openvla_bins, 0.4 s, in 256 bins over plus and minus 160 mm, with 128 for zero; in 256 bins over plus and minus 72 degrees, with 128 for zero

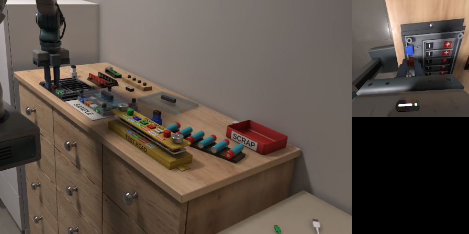R -428 -113 1349, -7 93 36, 77 -18 61, 17. Base. Camera 1336, 7 -93 -36

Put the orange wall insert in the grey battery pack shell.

128 127 128 128 128 128 74 128 128 128
